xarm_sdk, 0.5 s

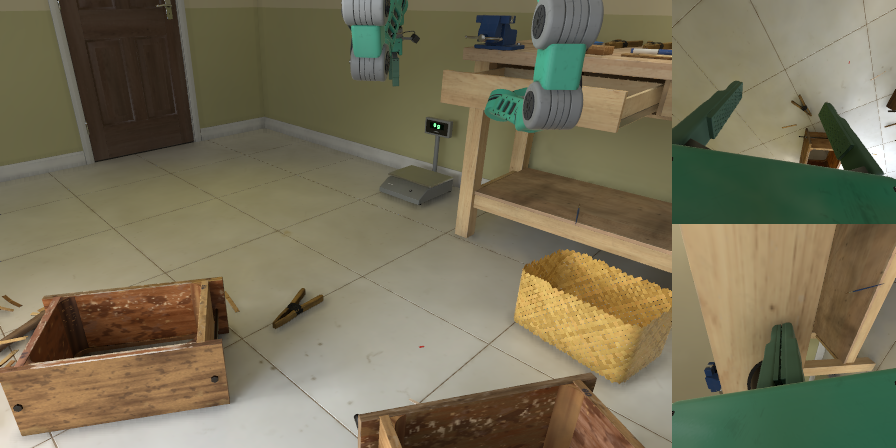R 442 -126 743, 96 -22 -17, -23 -31 -92, 0. L 282 356 808, 8 -2 -100, -75 -66 -5, 104. Base. Camera -1169 -617 1067, 69 59 -43, 65 -76 0
right.set_servo_cartesian([441.9, -126.1, 742.7, -100.3, -20.5, -99.3])
right.set_gripper_position(0)
left.set_servo_cartesian([282.2, 356.3, 808.2, -177.3, -3.9, -49.2])
left.set_gripper_position(850)
base.move(0.0, 0.0, 0.0)

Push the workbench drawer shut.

right.set_servo_cartesian([570.1, -140.2, 742.3, -100.4, -20.4, -99.4])
left.set_servo_cartesian([285.7, 356.5, 809.0, -177.3, -4.0, -49.2])
base.move(0.2, 0.0, 0.0)
